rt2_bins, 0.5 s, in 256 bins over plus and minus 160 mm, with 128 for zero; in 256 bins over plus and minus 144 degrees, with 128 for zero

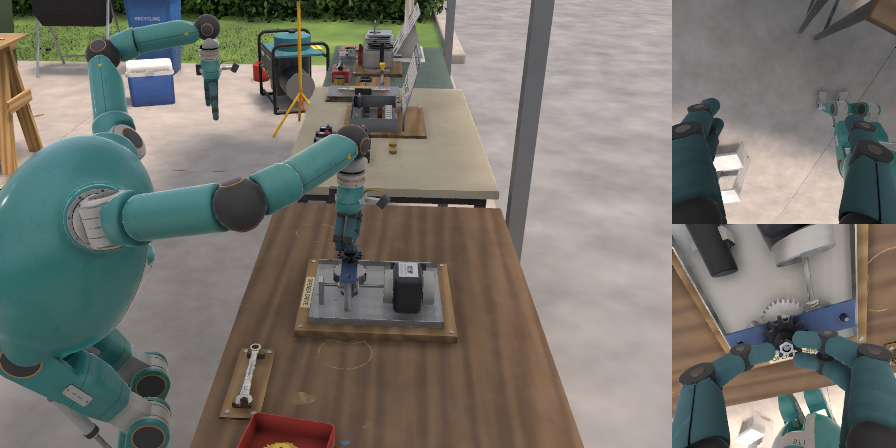R 575 -263 134, 0 0 -100, -51 -86 0, 16, tips 0 -17 129, 12 16 131, -12 16 131. L 349 499 237, 0 0 -100, 0 -100 0, 126, tips 0 75 145, 12 -74 147, -12 -74 147. Base. Camera 240 -1543 829, 21 88 -44, 97 -23 0

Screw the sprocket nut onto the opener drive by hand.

0 127 128 127 128 128 180 222 128 128 128 128 128 128 128 128 128 128 128 128 128 128 128 0 128 128 128 128 128 128 128 128 128 128 128 128
